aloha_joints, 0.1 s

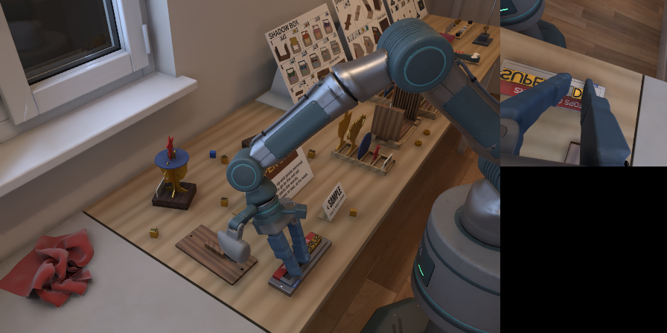R joints -16 41 92 23 72 29, 492 224 37, -47 25 -85, 44 90 3, 22. Torso joints 34. Base. Camera 472 855 785, 15 -79 -60, -98 -18 -1
[-0.271, 0.721, 1.609, 0.400, 1.255, 0.509, 0.24, 0.034, 0.000, 0.000, 0.000]

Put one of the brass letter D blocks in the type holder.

[-0.272, 0.717, 1.609, 0.400, 1.260, 0.512, 0.32, 0.034, 0.000, 0.000, 0.000]
